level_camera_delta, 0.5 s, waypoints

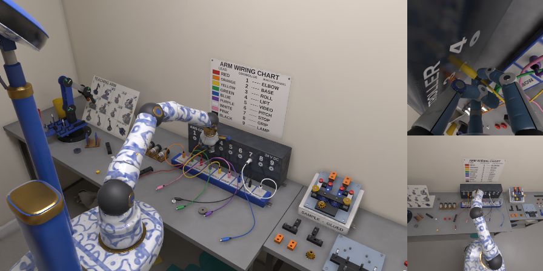R 35 926 1372, -1 88 47, -63 36 -69, 18, tips 0 29 102, 9 7 145, -8 7 145. Base. Camera 1841, 0 53 85, 100 -1 0

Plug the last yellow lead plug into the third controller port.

R496501496501500499501t500500500i481489487m519489487 B500500500
